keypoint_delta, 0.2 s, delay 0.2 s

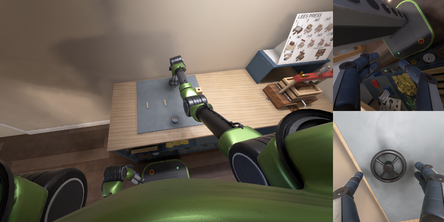R 66 705 710, 0 100 0, -4 0 -100, 116, tips 0 -67 145, 12 66 147, -12 66 147. L -164 809 -13, 51 82 -25, -65 56 51, 44, tips 0 31 146, 12 -30 147, -12 -30 147. Base. Head -9 60. Camera 1566, 0 87 50, 100 0 0

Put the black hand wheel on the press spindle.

R500526500499500496499500505t500500501i500500500m500500499 L500500500t500500500i500500500m500500500 B500500500
